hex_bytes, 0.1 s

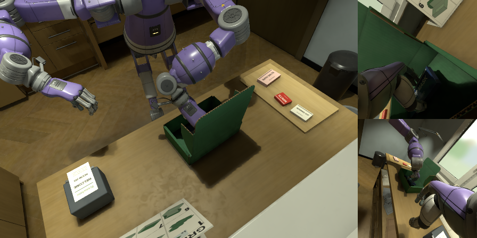R -365 524 470, 17 98 -3, 97 -17 -16, 42, tips 15 18 124, 21 75 125, 4 75 125, -12 76 121. L 24 668 467, 31 92 22, -57 0 82, 50, tips 15 -13 124, 24 -79 125, 7 -76 125, -10 -44 55. Base. Camera 722, -7 79 60, 100 9 0

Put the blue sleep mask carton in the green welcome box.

8008008008008008008FD8008008008008008008008008008008008008257FA860800800800A1B800800800800800800800800800800800800800800800
